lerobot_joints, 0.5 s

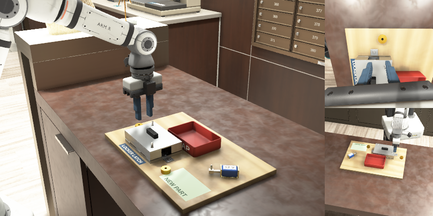R joints 23 18 100 0 63 -95, 525 -193 90, 0 1 -100, 95 -31 0, 30. Torso joints 370. Camera -272 -832 560, 74 53 -40, 57 -82 -2
{"j1.pos": 22.7, "j2.pos": 17.8, "j3.pos": 99.7, "j4.pos": 0.3, "j5.pos": 62.7, "j6.pos": -94.8, "grip.pos": 27, "t1.pos": 370.2}

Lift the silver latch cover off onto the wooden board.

{"j1.pos": 31.0, "j2.pos": 16.0, "j3.pos": 100.7, "j4.pos": -0.1, "j5.pos": 63.6, "j6.pos": -97.9, "grip.pos": 27, "t1.pos": 370.2}
